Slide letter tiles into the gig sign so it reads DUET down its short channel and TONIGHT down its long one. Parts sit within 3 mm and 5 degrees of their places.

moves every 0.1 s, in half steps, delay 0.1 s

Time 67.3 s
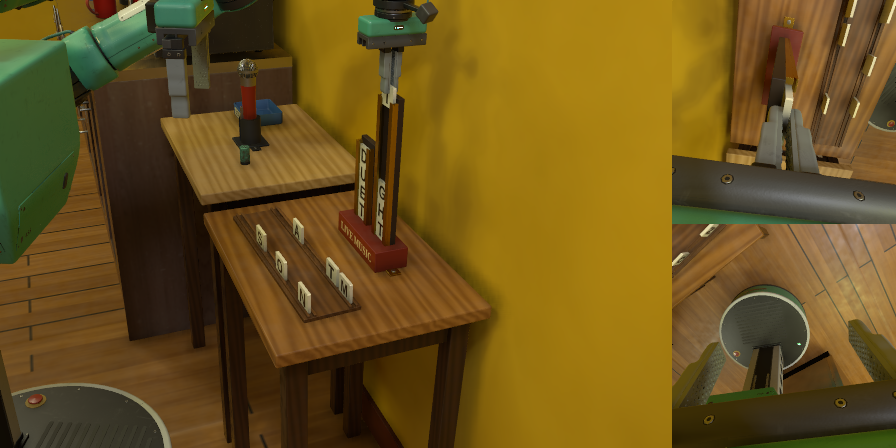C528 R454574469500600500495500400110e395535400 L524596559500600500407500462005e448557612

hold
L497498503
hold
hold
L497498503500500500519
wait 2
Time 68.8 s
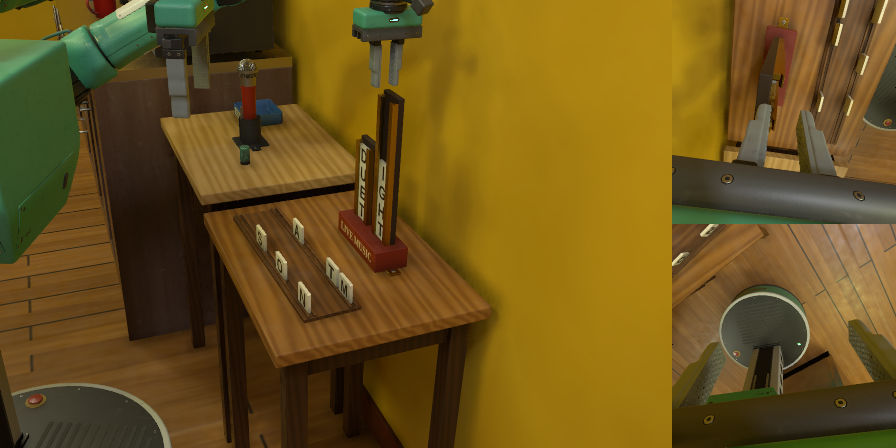C528 R454574469500600500495500400110e395535400 L521592557500600500407500462024e447554611

L456538453
L453556450
L452572446
L454584445
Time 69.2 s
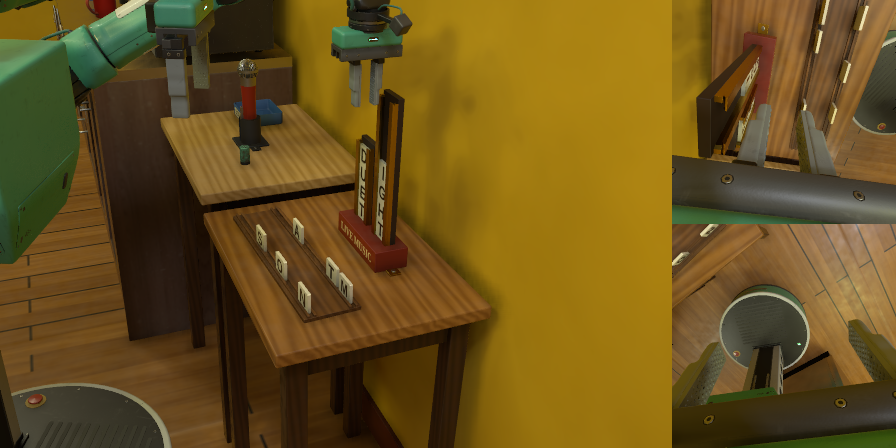C528 R454574469500600500495500400110e395535400 L512600547500600500407500462024e447555613

L455592443500498500500e517524486
L455600443e519526479
L455606443e522534474
L458608444498498501500e525540471
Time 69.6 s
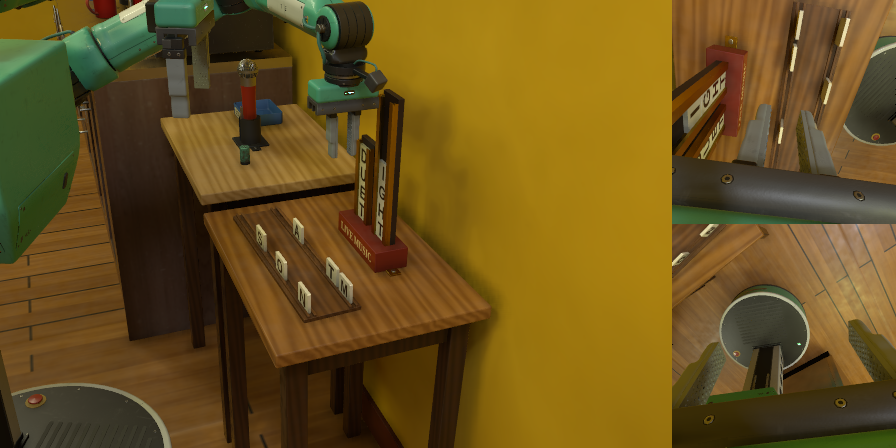C528 R454574469500600500495500400110e395535400 L502620535500600501408501461024e450559611

L461608447e526542465
L462604448
L466600453
L470592458
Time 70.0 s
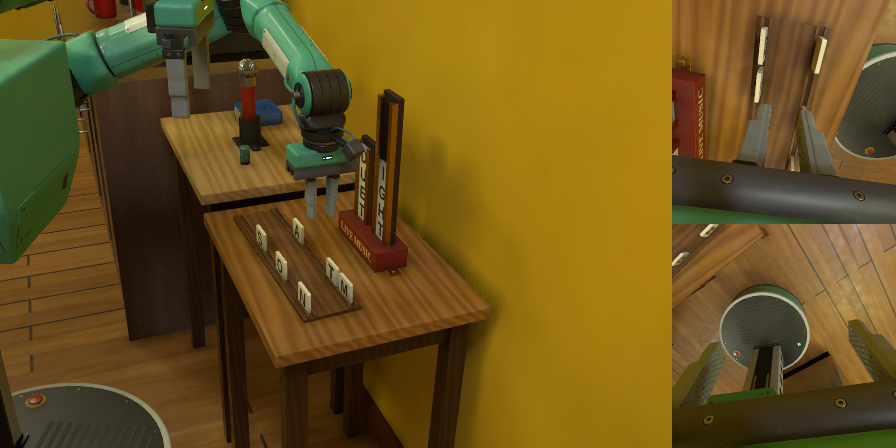C528 R454574469500600500495500400110e395535400 L494644523500600500408500460024e455568604

L471582462500498500500
L477568470
L484554477
L488534486
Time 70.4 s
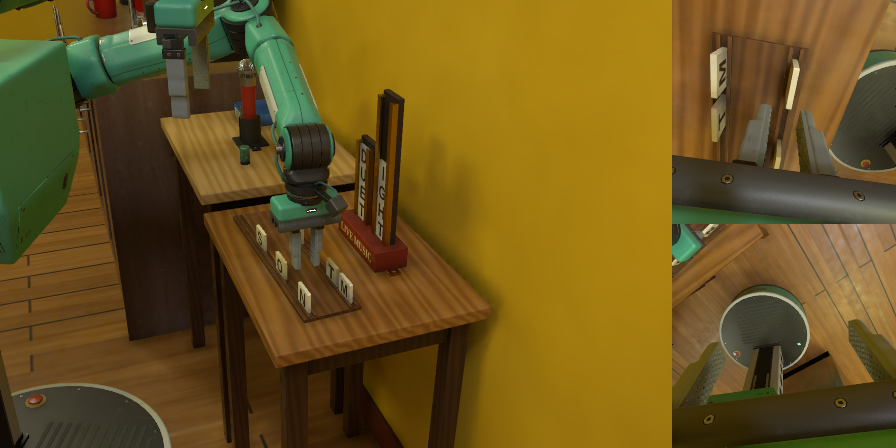C528 R454574469500600500495500400110e395535400 L488662514500600501409500459024e458576596

L493514495
hold
hold
hold
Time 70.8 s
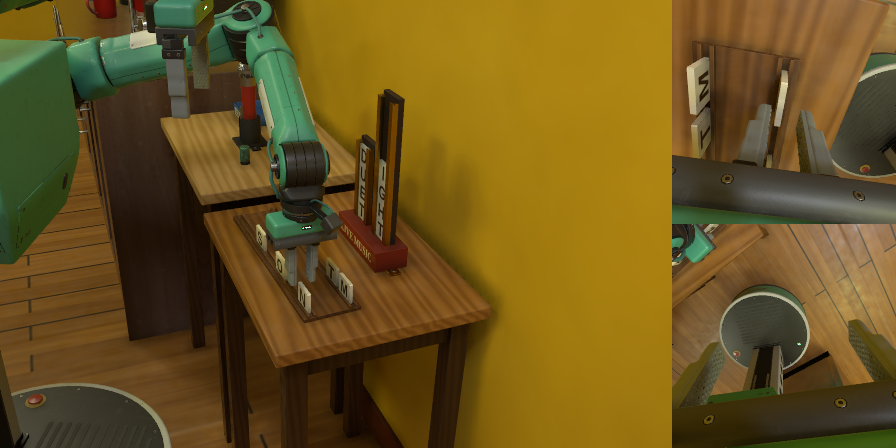C528 R454574469500600500495500400110e395535400 L487667512500600501409500459024e459579594

hold
hold
L501496502
hold
L498498501
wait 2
L501508502499498498500
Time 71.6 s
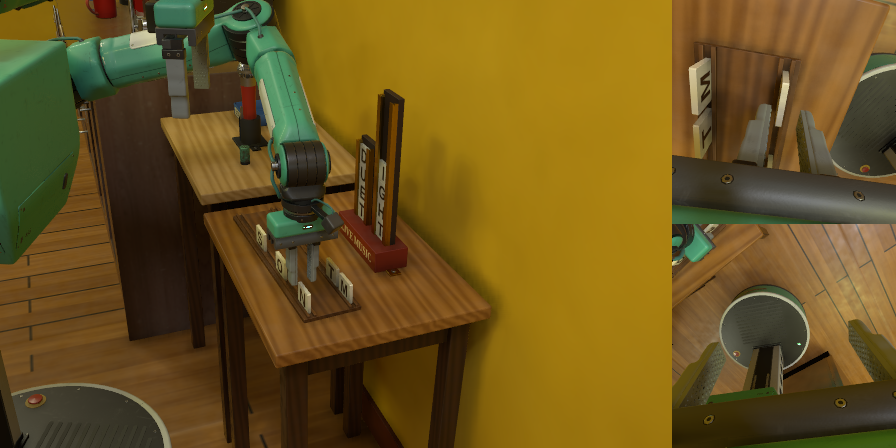C528 R454574469500600500495500400110e395535400 L487666512500600501409500459024e459579594

L503516500
L501524502500498500500
L498524501e504512492
L498518501e502508493
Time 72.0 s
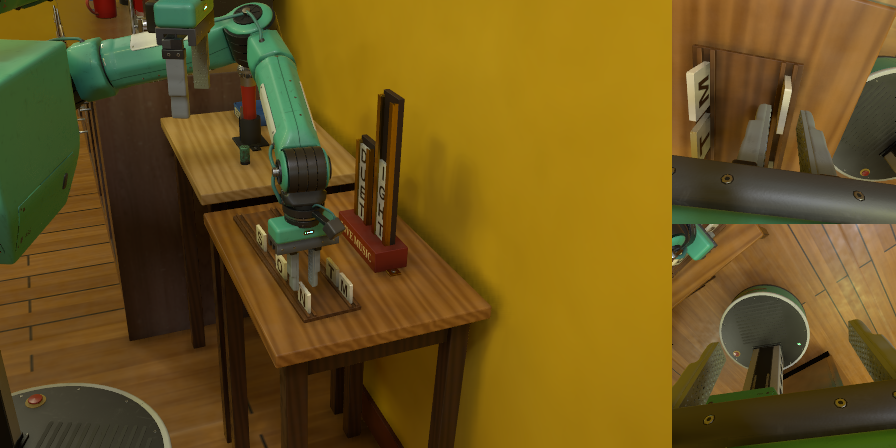C528 R454574469500600500495500400110e395535400 L488670512500600500409500458024e460581594

L498510501500500500476
hold
hold
hold
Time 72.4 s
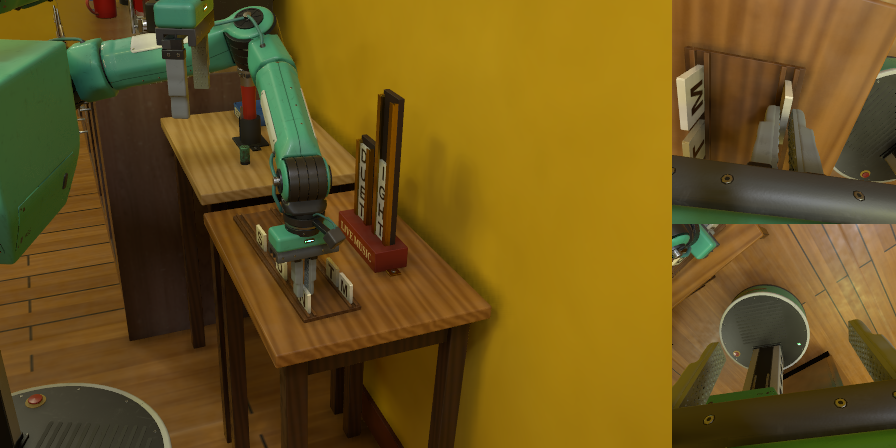C528 R454574469500600500495500400110e395535400 L488673512500600501409500458005e460582593

hold
L498492501
L498482501
L498468501
L498454504
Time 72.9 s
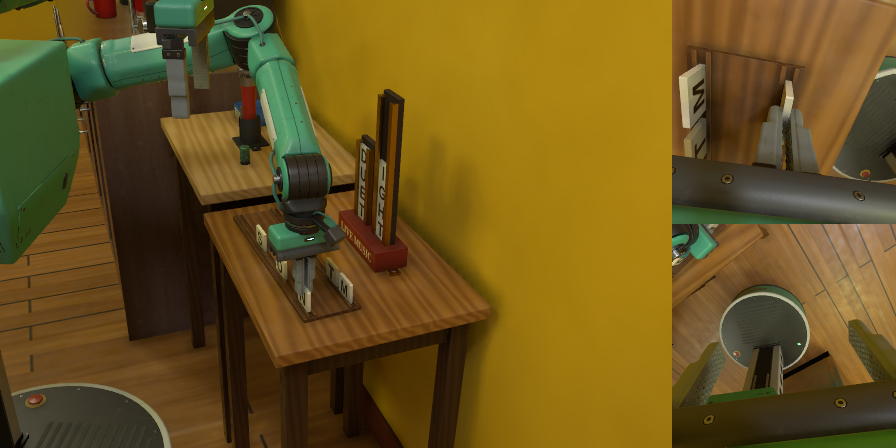C528 R454574469500600500495500400110e395535400 L488671512500600501409500458005e460581593

L503436510
L511422519
L518408531
L523400540500502500500
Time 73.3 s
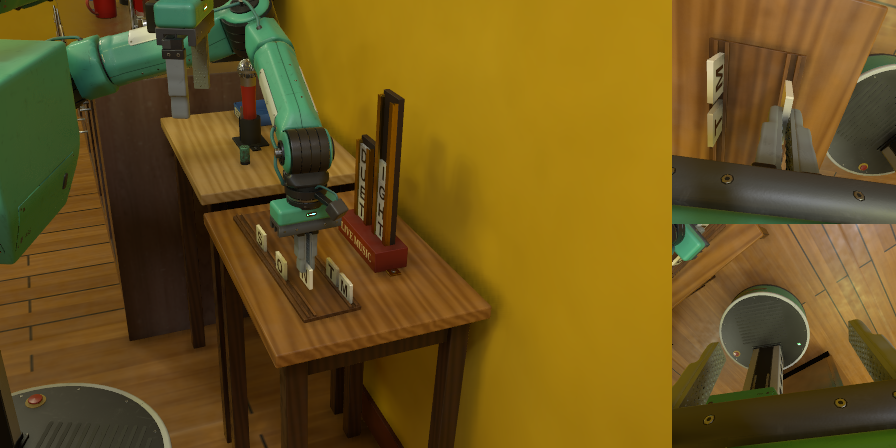C528 R454574469500600500495500400110e395535400 L489659514500600501409500458005e458575596

L530390548e480454535
L534386553500502500500e477454532
L536382556e477460532
L539384559500502500500e479466528
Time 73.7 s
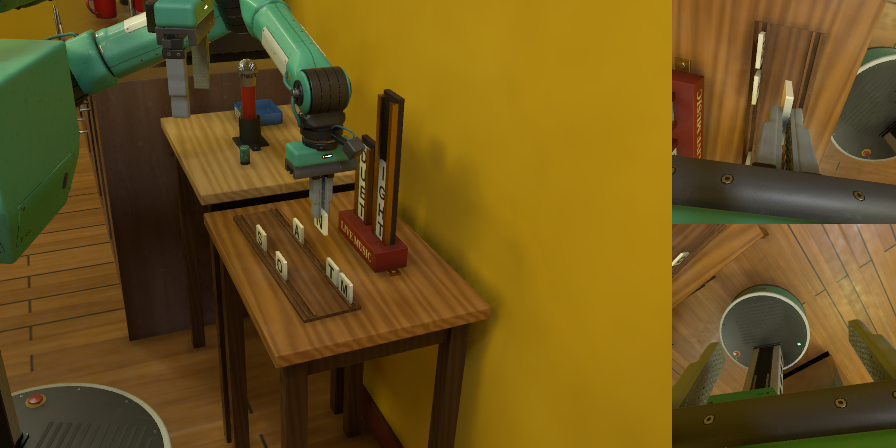C528 R454574469500600500495500400110e395535400 L496636523500600500409500459005e453565604

L541386562500502500500e480468522
L544390565500502500500e482472515
L545392567
L545398567502502499500
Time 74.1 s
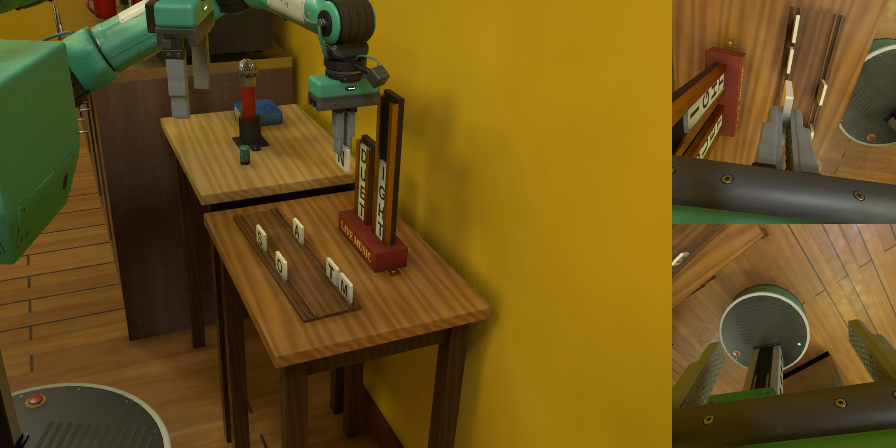C528 R454574469500600500495500400110e395535400 L505612536500600500408500461005e449557610

L545412564
L544424559502502499500
L542442556500502500500
L538458552500502500500
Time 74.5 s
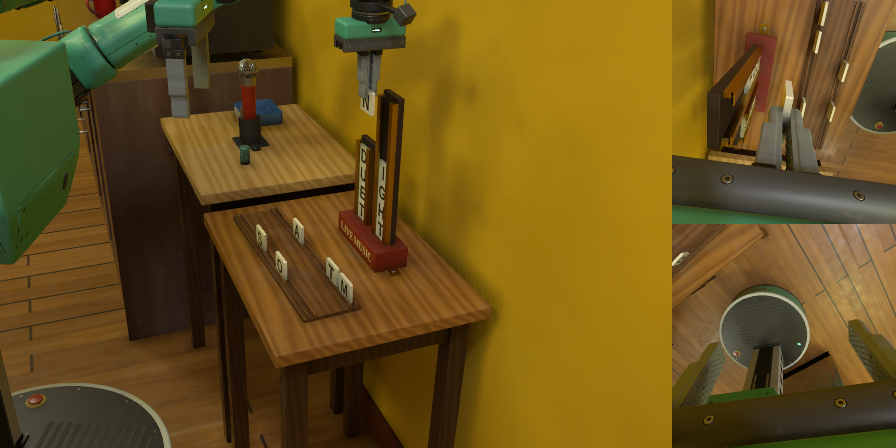C528 R454574469500600500495500400110e395535400 L514595548500600500408500461005e446553610

L533480543
L527496532
L515504518
hold
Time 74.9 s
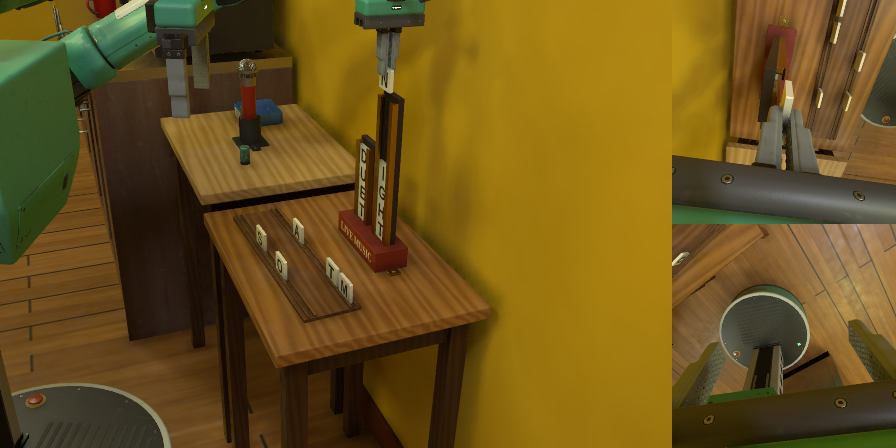C528 R454574469500600500495500400110e395535400 L523587559499600500407499463005e447554609

hold
hold
hold
hold
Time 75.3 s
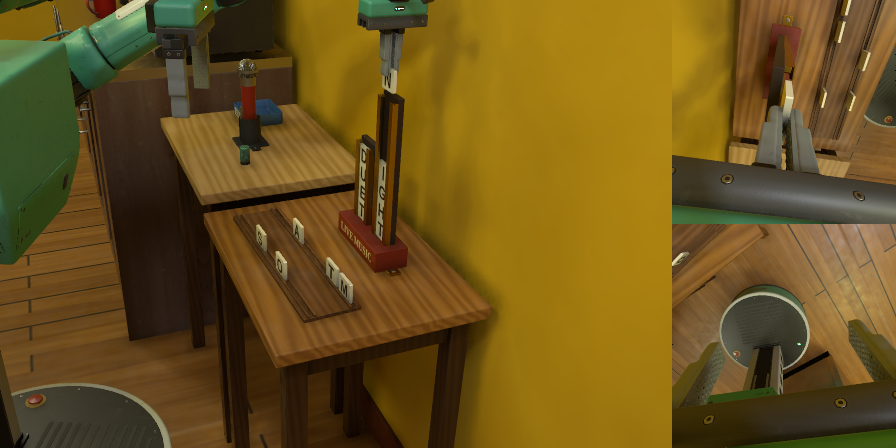C528 R454574469500600500495500400110e395535400 L524588559500600500407500463005e447555609

L497498500
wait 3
L496506501
L495514504
L497520505
L497520503
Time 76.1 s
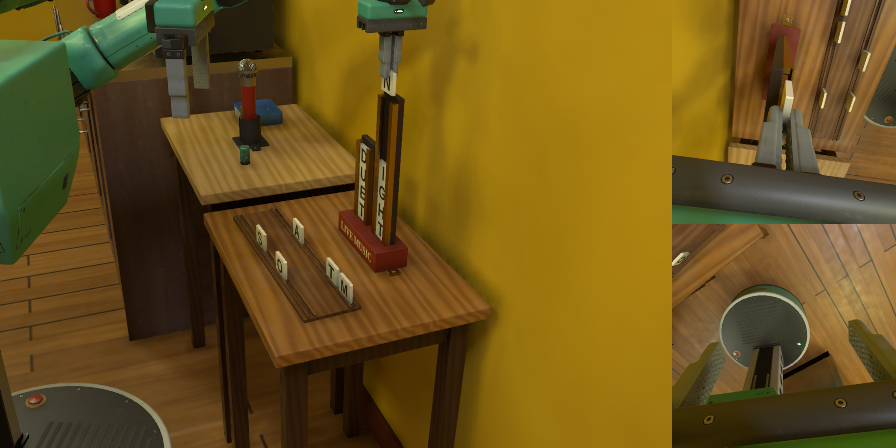C528 R454574469500600500495500400110e395535400 L523589559500600500407500463005e448555610

L498520501
L498520501
L497516500
L496512501
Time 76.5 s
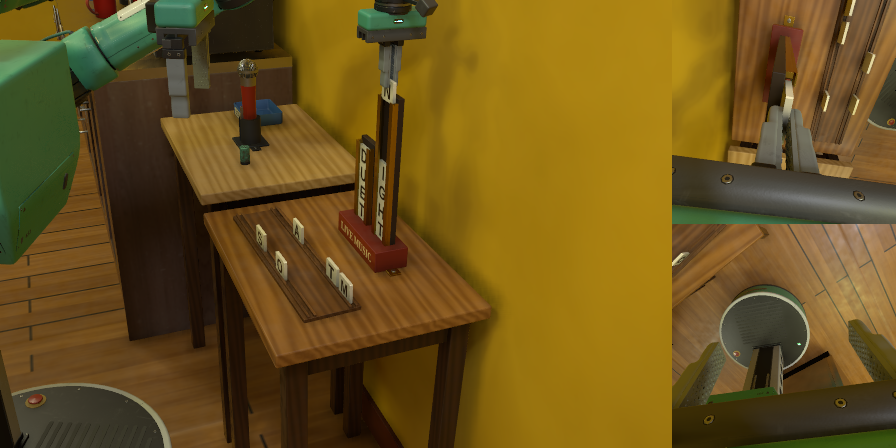C528 R454574469500600500495500400110e395535400 L524594559500600500407500462005e448557611

L496504501
hold
hold
L496498501500500500519
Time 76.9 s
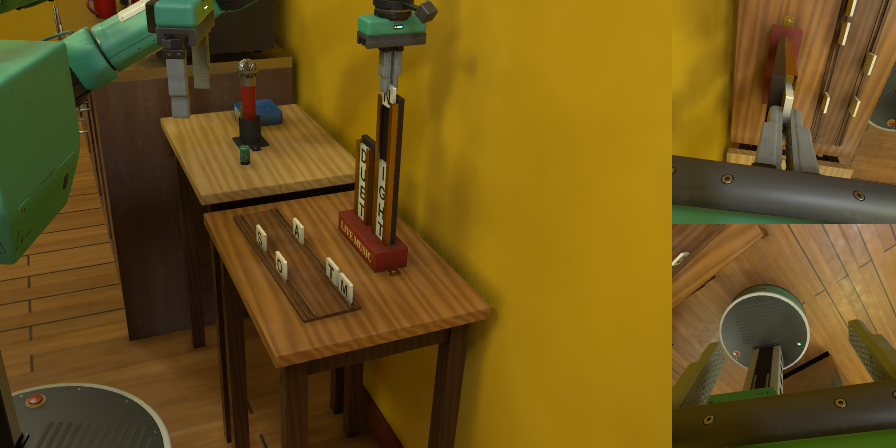C528 R454574469500600500495500400110e395535400 L524596559500600500407500462005e448557612

hold
hold
L498498501
L498494501
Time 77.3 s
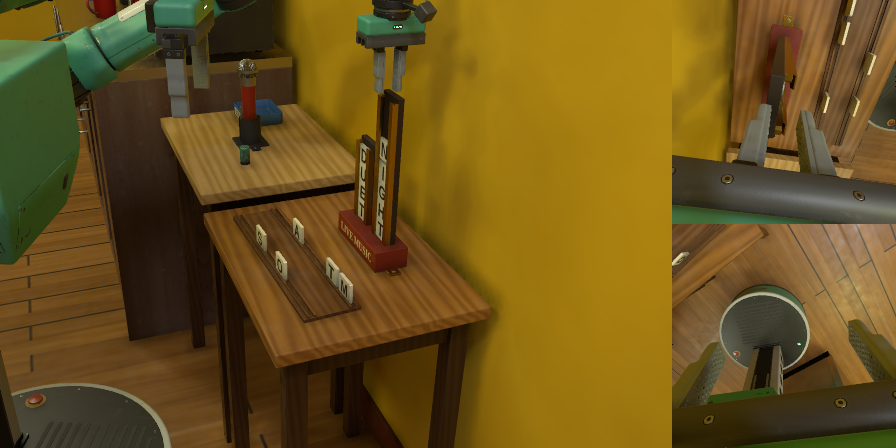C528 R454574469500600500495500400110e395535400 L523596559500600500407500462024e448557612

L498484501
L490478498e497488490
L481482493e495486497
L468492487
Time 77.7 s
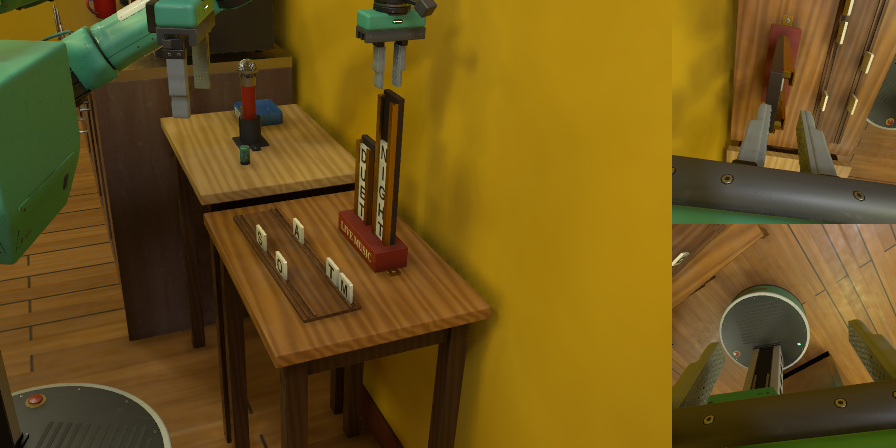C528 R454574469500600500495500400110e395535400 L523593559500600500407500462024e448556611

L459504485
L451522481
L446540480
L444556477500498500500
